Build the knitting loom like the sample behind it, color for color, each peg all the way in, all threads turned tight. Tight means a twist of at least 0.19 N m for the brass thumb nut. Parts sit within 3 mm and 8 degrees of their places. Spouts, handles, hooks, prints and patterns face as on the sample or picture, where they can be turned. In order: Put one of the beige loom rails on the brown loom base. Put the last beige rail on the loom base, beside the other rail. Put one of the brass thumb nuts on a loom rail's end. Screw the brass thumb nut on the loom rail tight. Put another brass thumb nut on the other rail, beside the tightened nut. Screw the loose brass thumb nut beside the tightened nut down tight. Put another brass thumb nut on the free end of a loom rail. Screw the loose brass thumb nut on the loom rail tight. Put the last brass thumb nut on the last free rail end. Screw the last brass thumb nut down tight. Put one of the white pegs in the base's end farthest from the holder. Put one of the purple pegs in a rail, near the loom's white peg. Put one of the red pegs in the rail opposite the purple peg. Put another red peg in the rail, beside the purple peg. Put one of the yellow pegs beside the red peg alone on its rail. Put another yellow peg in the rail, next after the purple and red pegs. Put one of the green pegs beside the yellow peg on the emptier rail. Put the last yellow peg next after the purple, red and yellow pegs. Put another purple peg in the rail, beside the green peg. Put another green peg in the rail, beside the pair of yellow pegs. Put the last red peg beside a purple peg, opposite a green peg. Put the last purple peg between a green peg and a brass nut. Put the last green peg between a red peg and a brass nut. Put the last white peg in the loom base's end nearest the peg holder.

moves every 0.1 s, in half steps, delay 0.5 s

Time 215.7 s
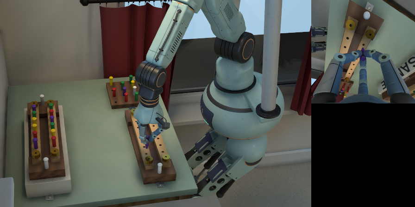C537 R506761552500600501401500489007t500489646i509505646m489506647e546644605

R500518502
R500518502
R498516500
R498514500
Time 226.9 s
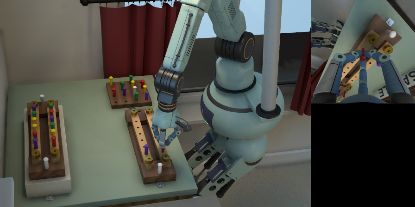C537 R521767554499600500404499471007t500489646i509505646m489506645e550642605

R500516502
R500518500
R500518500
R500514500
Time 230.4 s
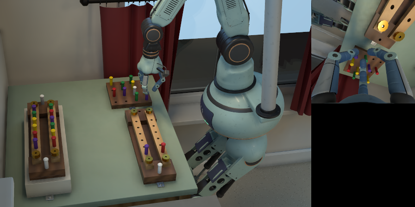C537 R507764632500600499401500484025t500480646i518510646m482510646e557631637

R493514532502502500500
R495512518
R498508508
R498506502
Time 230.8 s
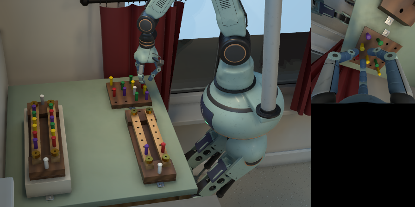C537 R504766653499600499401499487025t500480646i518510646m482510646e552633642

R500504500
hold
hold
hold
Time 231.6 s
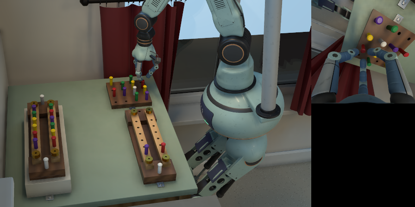C537 R502770662500600500401500489025t500480646i518510646m482510646e547635645

R500524500
R500520500i497498500m504498500
R500510500t500504500i497498500m504497500
Ri497498500m504497500
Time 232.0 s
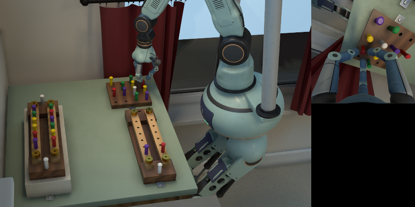C537 R502773662500600500401500489025t500480646i518510646m482510646e545636646

Rt500504500i497498500m504497500
Rt500504500i496498500m504498500
Rt500502501m501500500
Rt500502499i497498498m504498497
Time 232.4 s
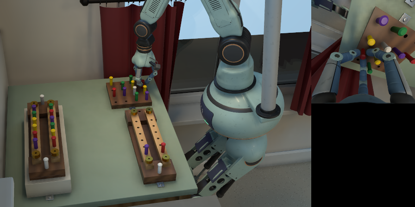C537 R502777662500600500401500489018t500483646i515509646m486508646e541638647

Rt500506496i491495494m511494493
R500502500t500510494i487492492m515491491
R500498500t500508496i490495495m511493494
R500486500i490495495
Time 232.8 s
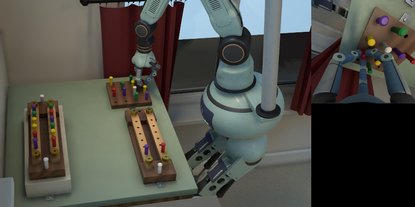C537 R502777662499600500401500489010t500487647i512507647m489506647e540638647

R500470498m510494494
R500446490
R499432478
R500442446500504500500
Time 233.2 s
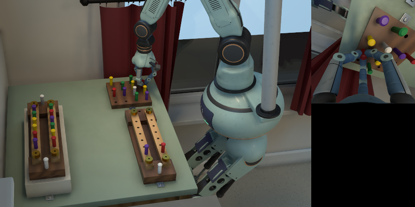C537 R502778662499600500401500489008t500488646i511506646m491505646e540639647

R501464416t500509495i488493493m512493493
R503482396500504498500t500510495i487493492m514493492
R502492394498506498500t500511494i486492491m515492491
R502498392498506500500
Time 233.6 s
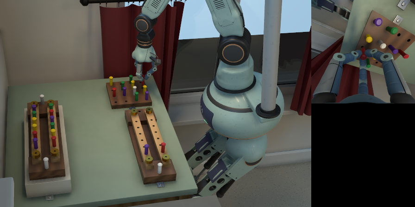C537 R502771661499600500401499489008t500488646i511506646m491505646e546635645

R502500394498506500500
R502498390498506500500
R502498390498506500500
R504500392498504500500
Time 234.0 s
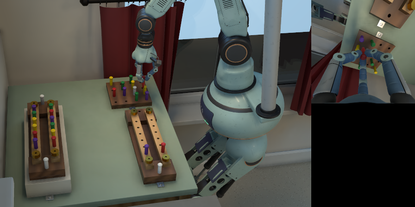C537 R502762645500600501400500491007t500488646i511506646m491505646e556631639

R502500392498504500500
R502500392498506498500
R502500392498506498500
R502500390498506500500
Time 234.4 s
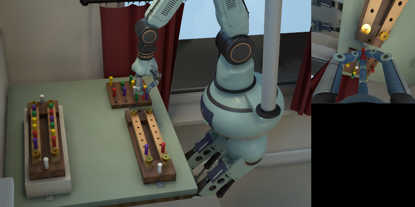C537 R503761619500600501400500496007t500489645i511506645m491505646e556631635

R502498394
R503498396498504500500
R503500400498506500500
R503504418
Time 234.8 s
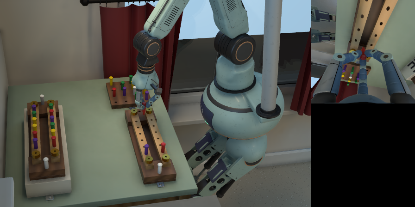C537 R504761596500600501400500500007t500489645i511506645m491505646e553634628

R502504438498502500500
R501506460498502500500
R499506478
R500506490
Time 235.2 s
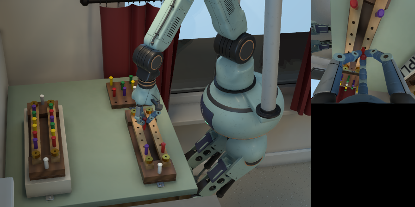C537 R504760573500600501400500504007t500489645i511506645m491505646e549637618

R500504496498500500500
hold
R500502500
hold
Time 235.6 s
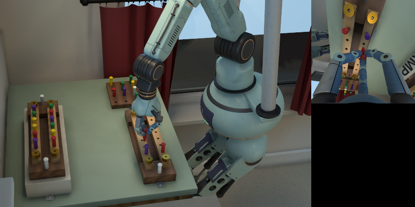C537 R504761561500600501400500506007t500489645i511506645m491505646e546641611

hold
R500508502
R500518502
R500520502
R500516502
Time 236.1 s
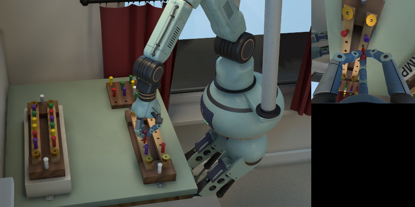C537 R504762560500600500400500506007t500489645i511506645m491505646e546642610

R500514502
R500512502
hold
hold
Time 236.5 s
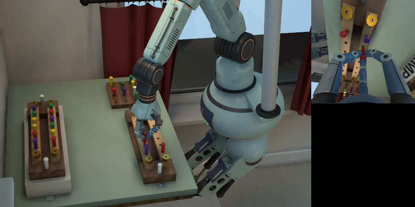C537 R504764560500600500400500506007t500489645i511506645m491505646e545643609

hold
R500504500
R500508500
R500512500
